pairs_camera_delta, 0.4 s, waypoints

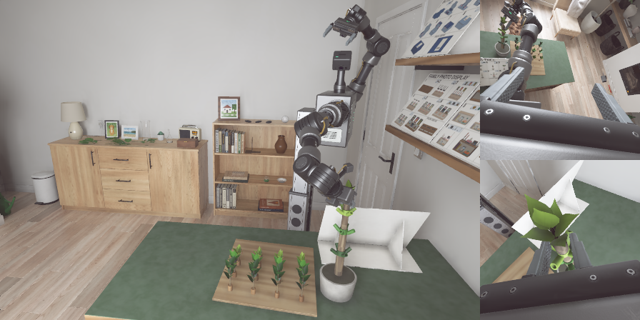R 376 149 1051, 59 45 67, 65 22 -72, 31. L 466 -590 1447, -61 72 -34, -79 -49 37, 110. Base. Camera 1627, 1 -96 -29

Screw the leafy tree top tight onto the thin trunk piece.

R: position x=+0 y=+1 z=+0 rotation rx=+0.0 ry=+11.0 rz=+3.4 grip=-31 | L: position x=+2 y=+0 z=-1 rotation rx=+0.0 ry=+0.0 rz=+0.1 | base forward=+0 left=+0 turn_left=+0.0
